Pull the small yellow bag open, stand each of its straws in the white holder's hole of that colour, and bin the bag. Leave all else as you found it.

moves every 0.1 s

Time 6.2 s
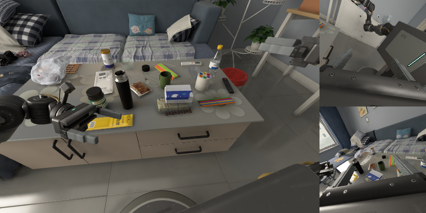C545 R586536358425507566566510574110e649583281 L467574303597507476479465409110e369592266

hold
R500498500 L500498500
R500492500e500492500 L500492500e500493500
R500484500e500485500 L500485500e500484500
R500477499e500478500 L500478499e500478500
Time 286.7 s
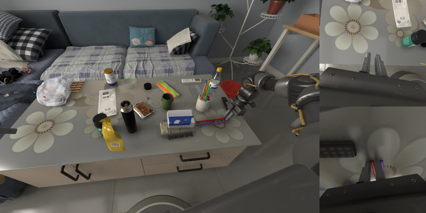C545 R610661381479598497517500401013e622563328 L358605319503587550600500495014e345541225

hold
R500499500
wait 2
R500500500500500500496
hold
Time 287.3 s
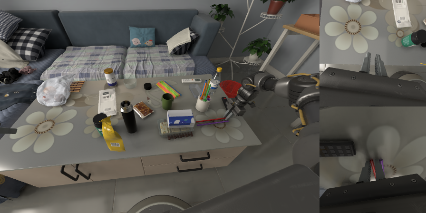C545 R610660380479598496517500401013e622563328 L358605319503587550600500495014e345541225

hold
hold
hold
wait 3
R500500500500500500504
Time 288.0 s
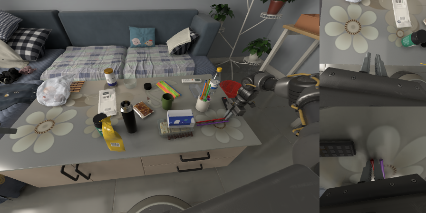C545 R610661381479598496517500401009e622563328 L358605319503587550600500495014e345541225

hold
hold
hold
hold
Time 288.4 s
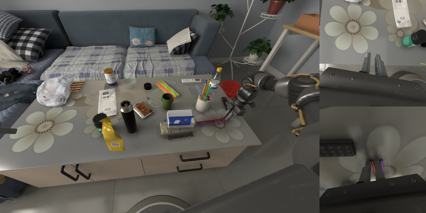C545 R610661381479598496517500401013e622563328 L358605319503587550600500495014e345541225

hold
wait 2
R500500500500500500497
hold
hold
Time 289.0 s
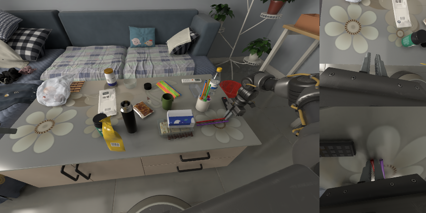C545 R610661381479598496517500401009e622563328 L358605319503587550600500495014e345541225

hold
hold
hold
hold
hold
R500500500500500500503
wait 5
R500500500500500500497
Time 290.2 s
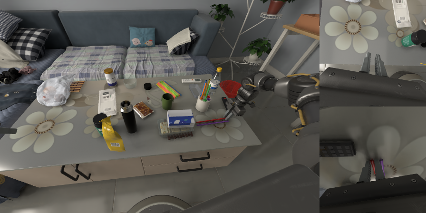C545 R610661381479598496517500401012e621563328 L358605319503587550600500495014e345541225

hold
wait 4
R500499500500500500505
hold
hold
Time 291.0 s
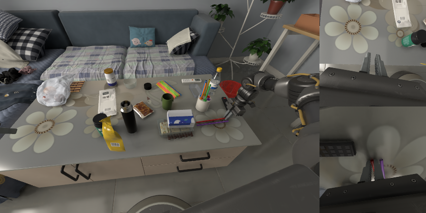C545 R610660381479598496517500401011e621563328 L358605319503587550600500495014e345541225

hold
hold
hold
R500500500500500500495
hold
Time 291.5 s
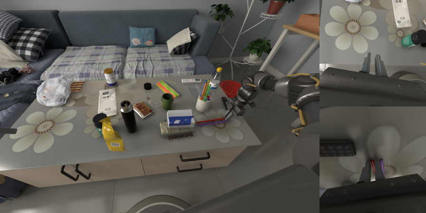C545 R610660381479598496517500401009e621563328 L358605319503587550600500495014e345541225

hold
hold
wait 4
R501486500
R502470504502498499500
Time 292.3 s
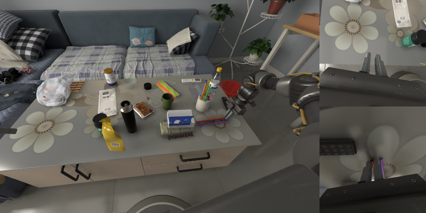C545 R610657381480598497517500401008e622562327 L358605319503587550600500495014e345541224

R503455518510491494500
R503449532518484489500
R502444539522480487500e513468490
R500443538523479487500e512471488
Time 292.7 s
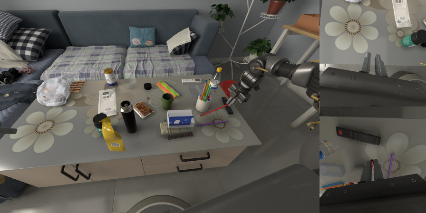C545 R611636393492598518540520411008e627551324 L358605319503587550600500495014e345541224

R496442534524479487500
R493442528523480487500
R490441524524480487500
R488442520524479487500
